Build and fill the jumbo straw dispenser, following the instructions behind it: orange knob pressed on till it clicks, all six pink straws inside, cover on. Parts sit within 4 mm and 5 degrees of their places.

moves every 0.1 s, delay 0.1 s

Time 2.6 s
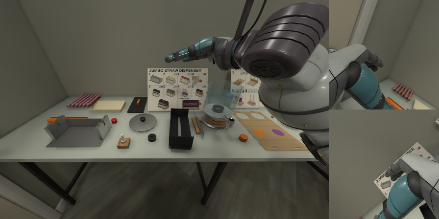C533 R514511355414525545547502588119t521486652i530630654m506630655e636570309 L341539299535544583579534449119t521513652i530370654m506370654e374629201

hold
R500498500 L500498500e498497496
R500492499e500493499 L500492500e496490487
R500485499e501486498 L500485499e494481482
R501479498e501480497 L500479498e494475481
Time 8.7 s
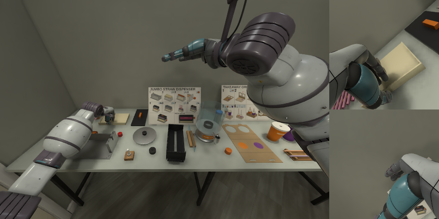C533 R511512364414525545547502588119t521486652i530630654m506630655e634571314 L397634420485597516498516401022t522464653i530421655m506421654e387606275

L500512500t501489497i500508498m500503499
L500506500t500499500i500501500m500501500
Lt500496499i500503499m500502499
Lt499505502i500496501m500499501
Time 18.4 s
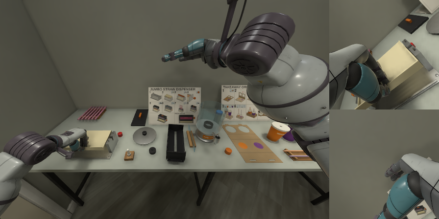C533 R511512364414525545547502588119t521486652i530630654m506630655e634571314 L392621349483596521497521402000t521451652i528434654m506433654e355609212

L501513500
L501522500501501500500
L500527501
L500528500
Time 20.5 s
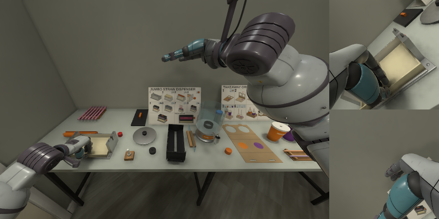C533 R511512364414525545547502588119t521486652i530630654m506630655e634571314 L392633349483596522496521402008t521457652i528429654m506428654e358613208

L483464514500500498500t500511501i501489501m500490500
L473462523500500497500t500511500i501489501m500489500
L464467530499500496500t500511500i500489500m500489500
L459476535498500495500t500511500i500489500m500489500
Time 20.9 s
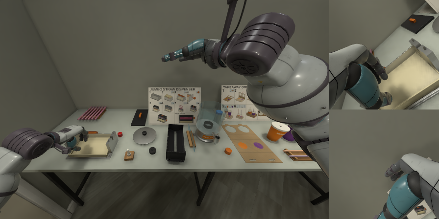C533 R511512364414525545547502588119t521486652i530630654m506630655e634571314 L383616357485596522497522402040t521472653i529412655m506412654e354605218

L457487539498500494500t500508500i500492500m500492500
L456496541498499494500
L455505541498499495500
L456509540498500496500
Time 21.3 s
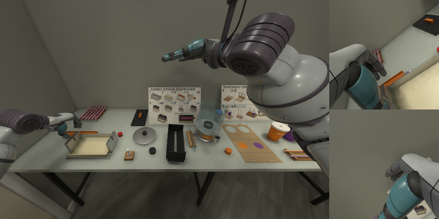C533 R511512364414525545547502588119t521486652i530630654m506630655e634571314 L366611373494598518499518402059t521482653i529402655m506402654e356601233

L460515536498500496500
L466517532499500497500
L476517523500499498500
L484512515500499500500
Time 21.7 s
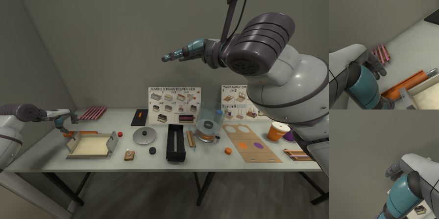C533 R511512364414525545547502588119t521486652i530630654m506630655e634571314 L352616386500599514499514401059t521482653i529402655m506402654e359599244

L492507507
hold
hold
hold
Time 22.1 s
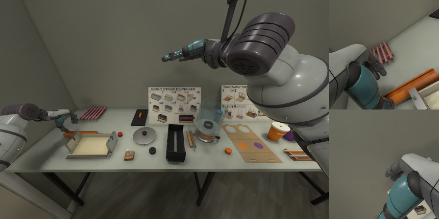C533 R511512364414525545547502588119t521486652i530630654m506630655e634571314 L347619390500599514500514401059t521482653i529402655m506402654e361599248

L507509502500500500500t500497500i500502500m500502500
L514518504499500500500t500495500i500505500m500505500
L517524505t501490499i500505499m500503499
L514524505499500500500t500499500i500501500m500501500
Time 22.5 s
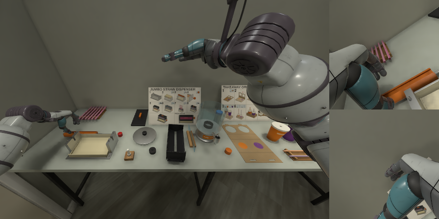C533 R511512364414525545547502588119t521486652i530630654m506630655e634571314 L350623391500599514500514401055t521479653i529404655m506404654e362601249

L509524503t500499500i500501500m500501500e504507499
L505522501t501489498i500508499m500505499
L501519500t500501500i500501500m500501500
L501516500
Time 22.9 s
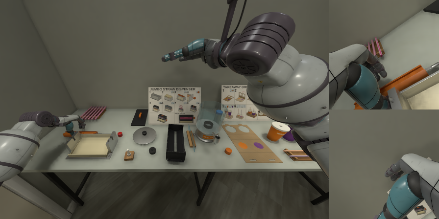C533 R511512364414525545547502588119t521486652i530630654m506630655e634571314 L354634392500599513500513401040t522470652i529411654m506409653e364604248

L500512500
L500508500
L500504500
hold
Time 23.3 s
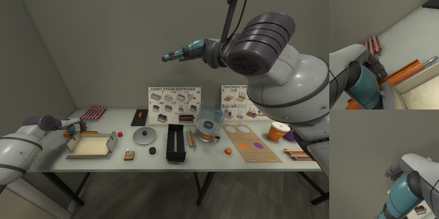C533 R511512364414525545547502588119t521486652i530630654m506630655e634571314 L354638392500599513500513401049t521477653i529407654m506407654e365606248

hold
Lt500499500i500501500m500501500
Lt500496500i500504500m500504500
hold
Li500504500m500504500
Lt500497500i500504500m500504500
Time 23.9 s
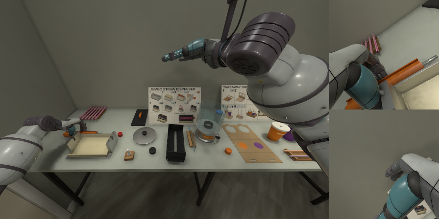C533 R511512364414525545547502588119t521486652i530630654m506630655e634571314 L354638392500599513500513401043t521474653i529411654m506410654e365606248

Li500504500m500504500
Lt500497500i500504500m500504500
Lt500501500i501500500m500504500
Lt501494499i500504499m500501499
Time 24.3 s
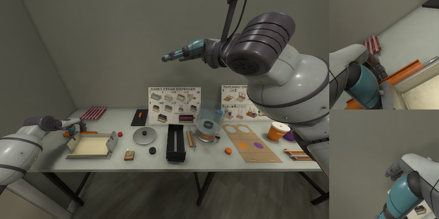C533 R511512364414525545547502588119t521486652i530630654m506630655e634571314 L354638392500599513500513401037t521473653i530414655m506415654e365606248

Lt502479495i500513497m500505498
Lt503466490i500521494m500509497
Lt503467490i500521494m500510497
Lt503473493i499518495
Lt502476493i499517495m500509497
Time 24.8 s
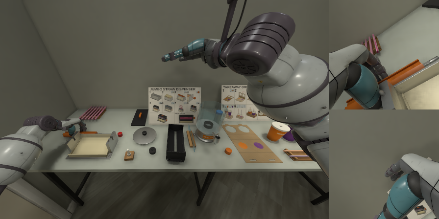C533 R511512364414525545547502588119t521486652i530630654m506630655e634571314 L354638392500599513500513401033t521469652i530416654m506415654e365606248

hold
Lt503471491i500519494m500510497
Lt504468489i500522493m501511496
L500498500t504464488i500524492m501513496
L500488500t503470491i499520494m501510497
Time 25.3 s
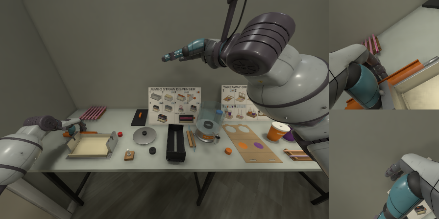C533 R511512364414525545547502588119t521486652i530630654m506630655e634571314 L354638392500599513500513401033t521469653i530416654m506415654e365606248

L501476500t502475493i499517495m500509497
L503465500t503473492i499518495
L505460499500500499500
L509451498500500498500t503469491i500520494m500511497
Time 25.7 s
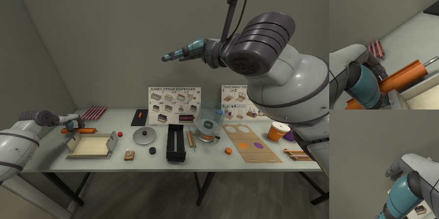C533 R511512364414525545547502588119t521486652i530630654m506630655e634571314 L355626392500599513500513401033t521469653i530416654m506415654e363602249

L514443496499500497500t504466489i500523493m500512496
L526449486494500498500t504464488i499524492
L537463475490500500500i499524492m501513495
L546484467490500501500e493494493
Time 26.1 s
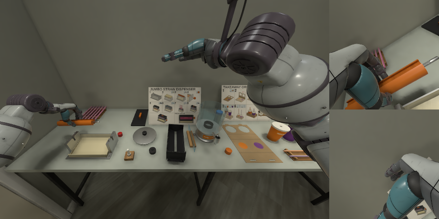C533 R511512364414525545547502588119t521486652i530630654m506630655e634571314 L364607388503600508500508400033t521469653i529416654m506416654e361597251

L550501464493500501500
L549516466501501501500
L545522471509501501500
L535520479510500500500
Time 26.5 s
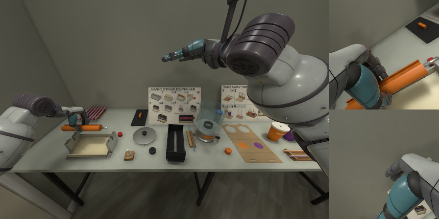C533 R511512364414525545547502588119t521486652i530630654m506630655e634571314 L383608373500600505500505400033t521469653i530416654m506416654e359599244

L524514486508500499500
L512507494
L504503498501501500500
hold
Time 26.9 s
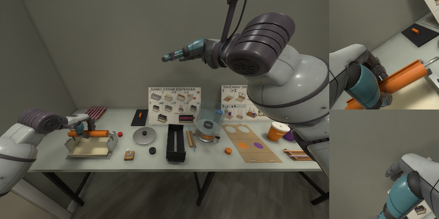C533 R511512364414525545547502588119t521486652i530630654m506630655e634571314 L392613369500599515500515401033t521469653i530416654m506416654e359607233

hold
L499505501498500499500
L498510503497499499500
L499512503
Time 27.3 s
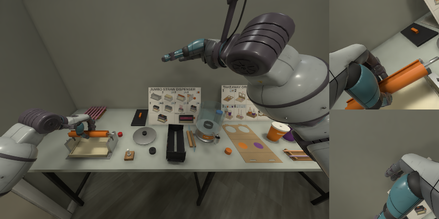C533 R511512364414525545547502588119t521486652i530630654m506630655e634571314 L391615369501599513500513401033t521469653i530416654m506416654e359607234

L500511501
L500510500
L500508500
hold
